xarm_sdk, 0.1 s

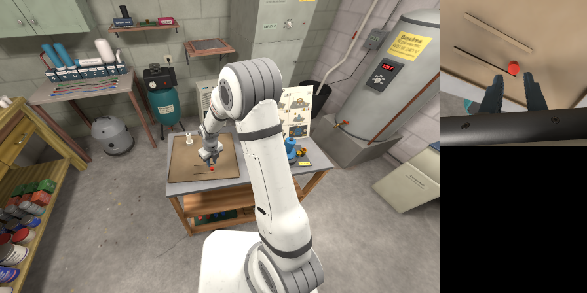R 492 227 68, 0 0 -100, 67 -74 0, 26. Base. Camera 2 154 730, 67 4 -74, 6 -100 0
arm.set_servo_cartesian([491.7, 226.9, 67.9, 179.8, -0.2, 42.0])
arm.set_gripper_position(203)
base.move(0.0, 0.0, 0.0)

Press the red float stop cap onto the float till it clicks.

arm.set_servo_cartesian([491.7, 226.9, 51.0, 179.9, -0.2, 42.0])
